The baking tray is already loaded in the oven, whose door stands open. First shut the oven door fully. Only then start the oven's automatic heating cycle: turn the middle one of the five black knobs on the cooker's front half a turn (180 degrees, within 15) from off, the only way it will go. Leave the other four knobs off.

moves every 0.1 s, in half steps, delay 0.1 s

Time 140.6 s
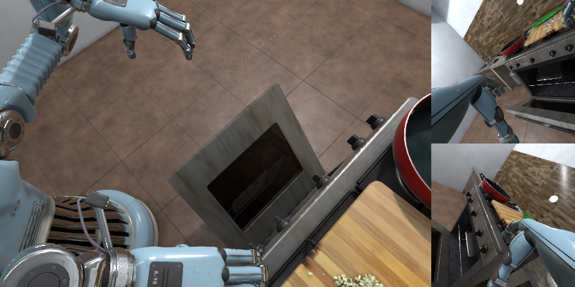C567 R494617242500600500600500497108t516523626i525655627m507655627r489656622l472656603e440577169 L463610350500600500400500503108t516477626i525345627m506345627r489344622l472344603e385619382

hold
R498498499 L500502500
Re502504501 L500508500e503510499
R500496500e504508500 L501514498e507518500
Re504512500 L501520498e510524499
R498496499e506514502 L500524500e513530499
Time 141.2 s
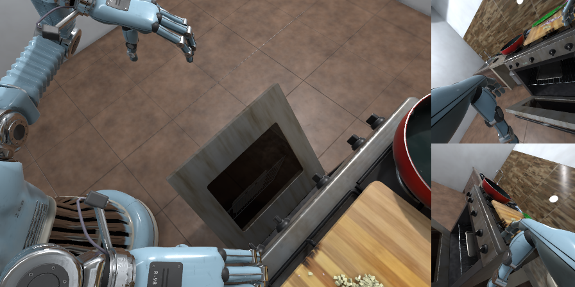C567 R494617242500600500600500497108t516523626i525655627m507655627r489656622l472656603e441579169 L463613350500600500400500503108t516477626i525345627m506345627r489344622l472344603e386623382

Re509518501 L500530500e514536497
Re511522502 L500534500e513540499
Re512524503 L500536500e513544499
Re512526503 L500538500501500503500e517546499
Re513524506 L500538500e515544498
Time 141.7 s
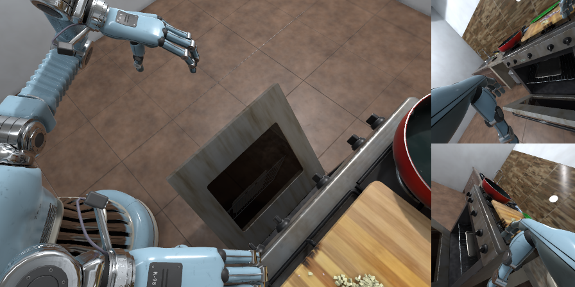C567 R494617242500600500600500497108t516523626i525655627m507655627r489656622l472656603e444585169 L463623350499600500400499503108t516477626i525345627m506345627r489344622l472344603e390635382

Re511522505 L498538499e508544498
Re511520505 L498538499e506544499
R500500500e511522505 L498536499e507542500
R500500500e513524506 L500530500e512540500
Re513524506 L500526500500500500500e512534500
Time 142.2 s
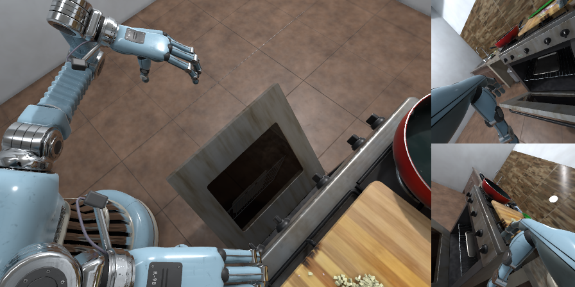C567 R494617242500600500600500496108t516523626i525655627m507655627r489656622l472656603e447592170 L463634350499600500400499503108t516477626i525345627m506345627r489344622l472344603e393648381

R500500500e510520506 L497520501e509528501
R500502500e508516505 L496516500e507522500
Re505508503 L498508499e504514500
L498502499500500500500e499504502
hold
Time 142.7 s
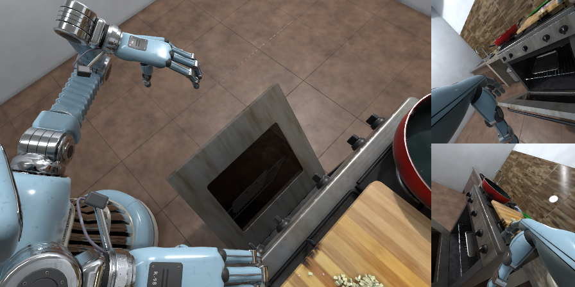C567 R494617242500600500600500496108t516523626i525655627m507655627r489656622l472656603e449595171 L463637350500600500400500503108t516477626i525345627m506345627r489344622l472344603e394652381

L500500500500500500500
hold
hold
L505526503500496500500e474514500
L511554509500492500500e456526496
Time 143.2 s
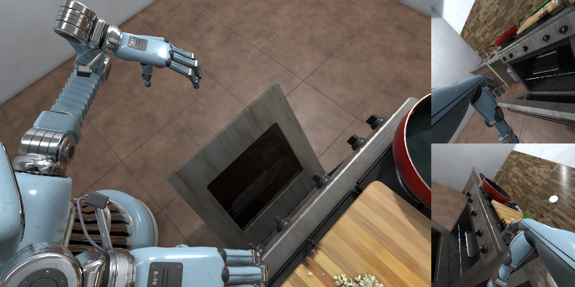C567 R494617242500600500600500496108t516523626i525655627m507655627r489656622l472656603e449596171 L463640351500600500400500502108t516477626i525345627m506345627r489344622l472344603e392653381

L518582516500486500500
L523606519498482499500
L527620522498482499500
L525626520501482498500
L523626519501482498500
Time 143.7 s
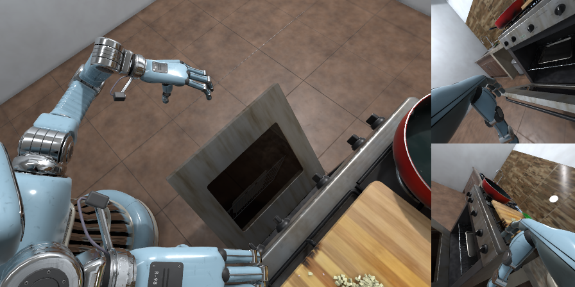C567 R494617242500600500600500497108t516523626i525655627m507655627r489656622l472656603e449596171 L469665356499600499401499488108t516477626i525345627m506345627r489344622l472344603e382666377

L522624518501484498500
L520620517501486498500
L518618513501488498500
L517614511500490500500e477560450
L516608508500492500500
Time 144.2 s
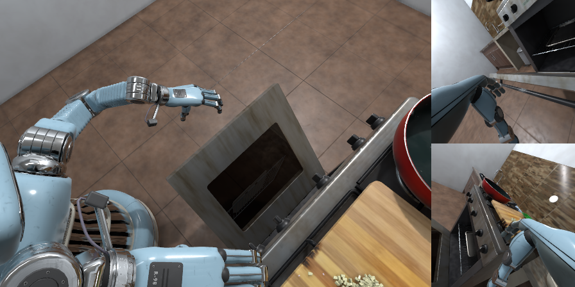C567 R494617242500600500600500497108t516523626i525655627m507655627r489656622l472656603e449596171 L475702361500600500404499473108t516477626i525345627m506345627r489344622l472344603e371686363

L519600500501494498500
L524586492501494498500
L535552475
L543516458499498497500
L543486454494500494500
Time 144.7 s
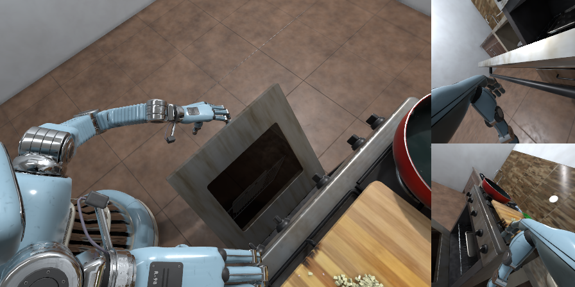C567 R494617242500600500600500496108t516523626i525655627m507655627r489656622l472656603e449596171 L484720356500600500405500469108t516477626i525345627m506345627r489344622l472344603e376697353

L543464454491500492500
L549446446487502487500
R499500497 L560434431485504483500i504493497
R500500493 L570434419483506482500i504491497
R502502494 L574440412482508484500i508490496
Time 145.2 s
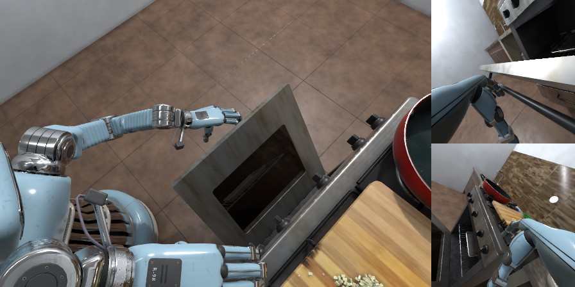C567 R493617243500600500600500497108t516523626i525655627m507655627r489656622l472656603e450596172 L497706343513598488407508465108t516477626i519350629m506344627r489344622l472344603e391702350

R503502495 L577448409481510485500i509490496
L578456410481508485500i509494498
L576460413484506485500i507497499
L570460419484506485500i506499500
L566468426485506486500i505500500
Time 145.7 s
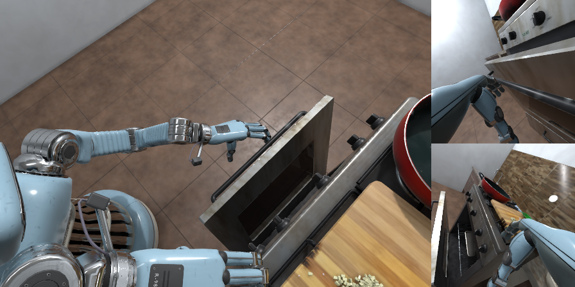C567 R494617242500600500600500496108t516523626i525655627m507655627r489656622l472656603e449596171 L519693318527592471408516465108t516477626i526341626m506344627r489344622l472344603e414705337

R499500502 L562474433488504485500i504501501
L552480441490502486500i503502501
L542486449490502489500i502502501
L536490459494502491500i501502501
L529492466495502492500i500502500
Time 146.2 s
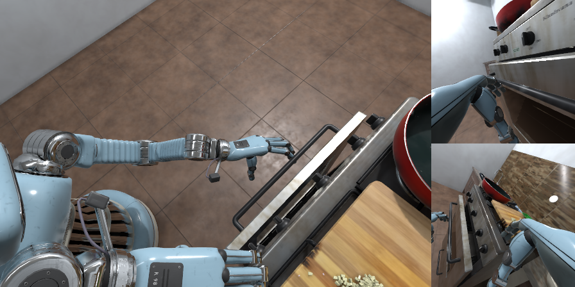C567 R494617242500600500600500497108t516523626i525655627m507655627r489656622l472656603e449596171 L533689304536585462409521463108t516477626i528344627m506344627r489344622l472344603e425705325

L522494473494502494500i500501500
R497500501 L517496477496502495500
L513496482i500499500
R498498499 L511496486499502497500
L509498486499502497500
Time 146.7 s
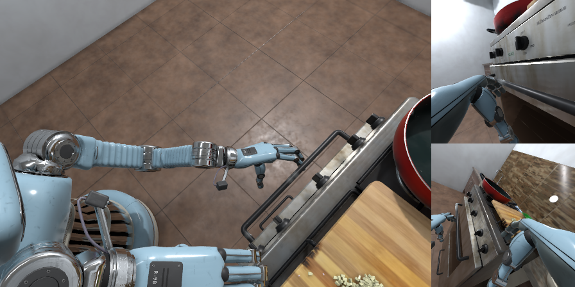C567 R494617242500600500600500497108t516523626i525655627m507655627r489656622l472656603e450596171 L537688298538583459410523463108t516477626i526345628m506344627r489344622l472344603e428705321

L506498490499502497500i500500499
R500500500 L508498491
L508498491
L508498491i501498500
L506496490
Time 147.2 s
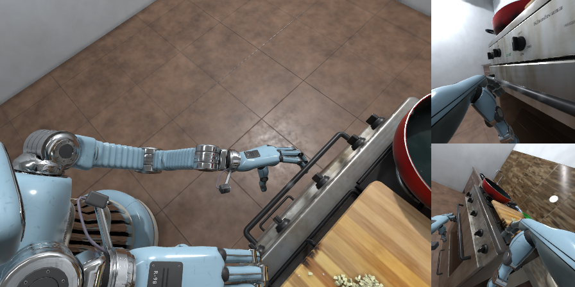C567 R494617242500600500600500497108t516523626i525655627m507655627r489656622l472656603e450596172 L539688297539582458410524463108t516477626i523347628m506344627r489344622l472344603e429705319

L505496492i503497499
Li504497499
L503496492i504496499
L503496492i505496499
L500496496504506498500t500495500i504504499m500506500r500506500l500503503
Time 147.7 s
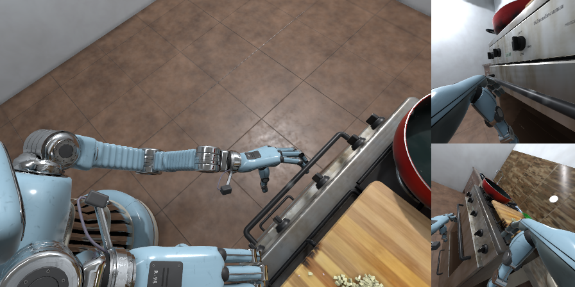C567 R494617242500600500600500497108t516523626i525655627m507655627r489656622l472656603e450596171 L540688296540582458411524462108t516477626i523345628m506344627r489344622l472344603e429705319

L487494509511510490500t500491502i503511499m500512500r500512500l500509503
L471488524519516481500t500490501i502511500m500512500r500512500
L461478535531524470500t500490500i501511500m500512500r500512500l500512500
L462474538539528461500t500488500i500512500m500512500r500512500l500511499
L466472531545530455500i500511500m500512500r500512500l500511499
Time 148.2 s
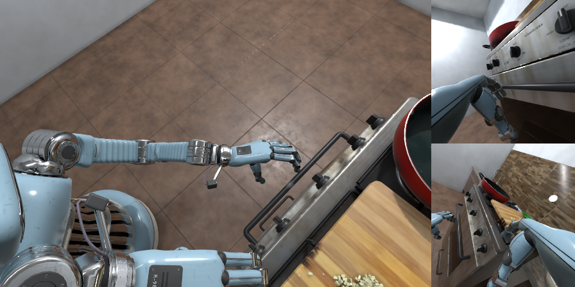C567 R494617242500600500600500496108t516523626i525655627m507655627r489656622l472656603e449596171 L534684302552579468414550485084t516463629i525364628m506363627r489363622l472361607e417705334

L474466522547532452500i500511499m500512500r500512500l500511499
L484462511545534451500t500495499i500512500m500512500r500512500l500512500
L491460504545534451500t500492500i500512500m500512500r500512500l500512500
L497460501547534452500t500489500i500512500m500512500r500512500l500512500
L501460498547534452500t500489500i500512500m500512500r500511500l500511500
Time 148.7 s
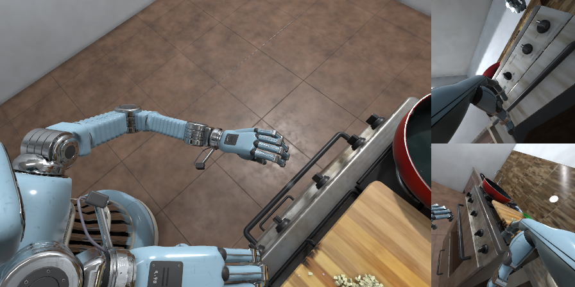C567 R494617242500600500600500497108t516523626i525655627m507655627r489656622l472656603e450596172 L531672306578560481450578538052t516451628i525383627m506383627r489383622l472381606e410688361

L503460495545534451500t500489499i500505500m500505500r500505500l500505500
L506462494544532452500t500489499i500505500m500504500r500504500l500503500
L508466495545530455500t500489499r500502500
L509468494545530455500t500499500i500501500m500501500e556444505
L513468491544530457500t500496500i500504500m500503500
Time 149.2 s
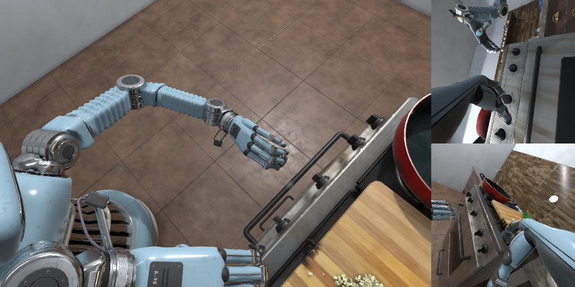C567 R494617242500600500600500496108t516523626i525655627m507655627r489656622l472656603e450596171 L533661304592529474503563577029t516436627i525391627m506390627r489390622l472387606e423669369

L515472491542528460500t500496499i500501500m500501500
L518474490538526462500t500497499i500499500
L517476487534524465500t500496500i500499500
L519478486532522468500t500498501i500499500
L520480484530518472500t500498501
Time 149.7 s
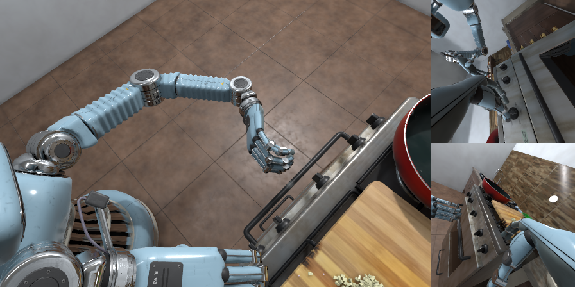C567 R494617242500600500600500496108t516523626i525655627m507655627r489656622l472656603e450596171 L537653299590507456541524588023t516431627i525392627m506392627r489390622l472388606e441658362

L521482482526516474500
L522484481522516476500
L526488474514510485500
L529492469509504494500
L527496472
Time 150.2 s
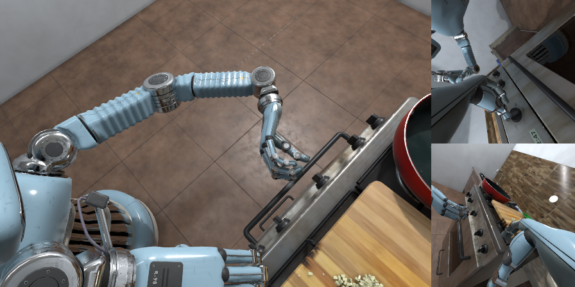C567 R494617242500600500600500496108t516523626i525655627m507655627r489656622l472656603e450596172 L544650293584500446554500584023t516430627i525391627m506392627r489390622l472388606e455651351

L522498476
L516500482
L511498486
L507498493
hold
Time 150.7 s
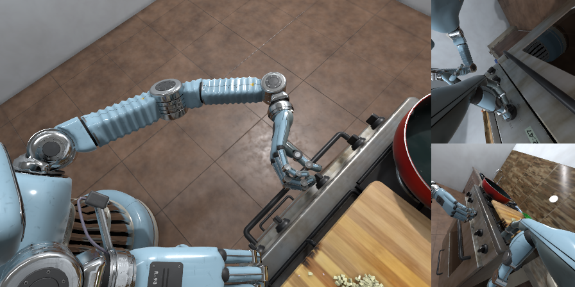C567 R494617242500600500600500496108t516523626i525655627m507655627r489656622l472656603e450596171 L548649288584500447553500584023t516430627i525391627m506392627r489390622l472388606e459650345

hold
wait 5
Lt500496499i500505500m500505500r500505500l500505500
hold
Lt500496499i500505500m500505500r500505500l500505500
Li500505500m500505500r500505500l500505500
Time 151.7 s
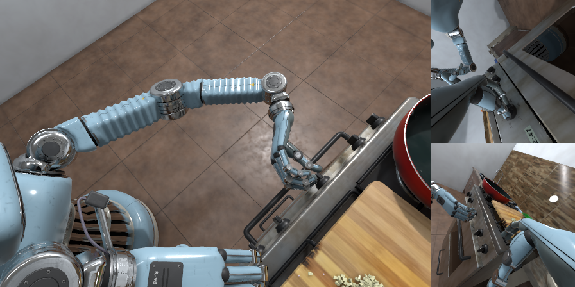C567 R494617242500600500600500497108t516523626i525655627m507655627r489656622l472656603e450596171 L548649288585500447553500585015t516427627i525396627m506396627r489395622l472392606e459650345

Li500505500m500505500r500505500l500505500
Li500501500m500499500r500505500l500505500
Lt500495500i500499500m500499500r500505500l500505500
Lr500505500l500505500
Lt500496500r500504500l500504500
